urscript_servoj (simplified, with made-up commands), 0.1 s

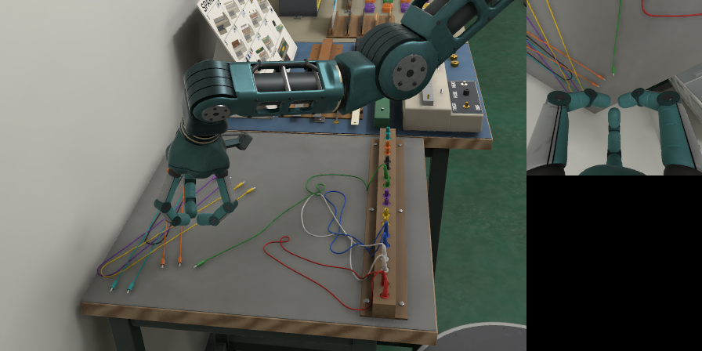R joints -27 46 53 -34 -91 -84, 617 219 90, 14 19 -97, -38 91 12, 13, tips 0 -15 137, 13 8 136, -13 7 136. Torso joints 694. Base. Camera 349 978 677, 16 -83 -54, -99 -16 -6
servoj([-0.4656, 0.8035, 0.9244, -0.5867, -1.5817, -1.4677])
rq_move(232)
set_thumb([0.000, -0.015, 0.137])
set_index([0.013, 0.008, 0.136])
set_middle([-0.013, 0.007, 0.136])
set_torso([0.694])
set_base([0.000, 0.000, 0.0000])

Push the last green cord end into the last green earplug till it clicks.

servoj([-0.4657, 0.8043, 0.9456, -0.5869, -1.5999, -1.4797])
rq_move(231)
set_index([0.014, 0.007, 0.136])
set_middle([-0.013, 0.008, 0.137])
set_torso([0.666])
